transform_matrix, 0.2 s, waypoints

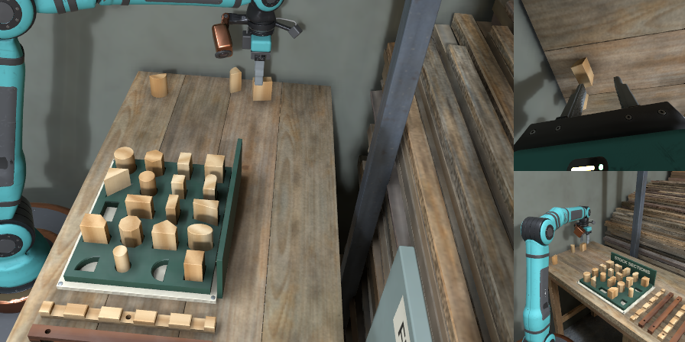R 690 293 96, -1 0 -100, 4 -100 0, 52. Camera 695 -863 791, 0 75 -67, 100 3 4
matrix: 0.999 0.040 -0.005 0.690 0.040 -0.999 0.000 0.293 -0.005 -0.001 -1.000 0.096; gripper: 0.052

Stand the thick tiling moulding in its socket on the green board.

matrix: 0.991 0.137 -0.001 0.699 0.137 -0.991 0.006 0.325 0.000 -0.006 -1.000 0.084
